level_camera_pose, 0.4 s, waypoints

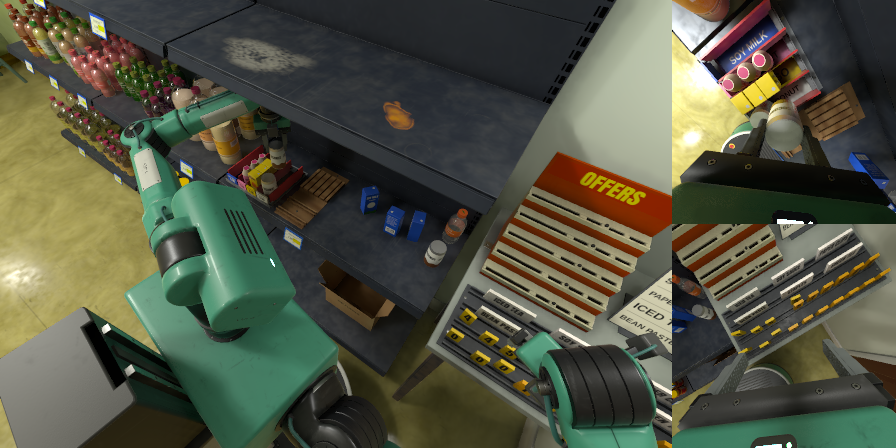R 339 544 109, 35 91 22, 54 0 -84, 110. L -191 729 856, 0 100 -1, 99 0 17, 48. Base. Camera 916, 1 81 59, 100 -2 0
R585636277535591522554500416110 L452682464500600499599500517048 B500500500

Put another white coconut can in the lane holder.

L452693465500600500599500517044
